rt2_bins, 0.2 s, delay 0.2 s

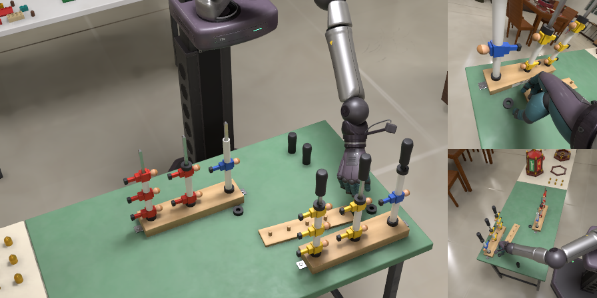R 724 141 61, 22 21 -95, 67 -74 -1, 26, tips 15 18 124, 15 75 126, 6 43 74, -10 41 66, -21 39 60. Base. Camera 1781 -709 1464, -68 28 -68, 41 91 -4

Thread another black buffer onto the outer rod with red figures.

0 128 129 128 128 128 128 184 128 128 128 128 128 128 128 128 128 128 128 128 128 128 128 128 128 128
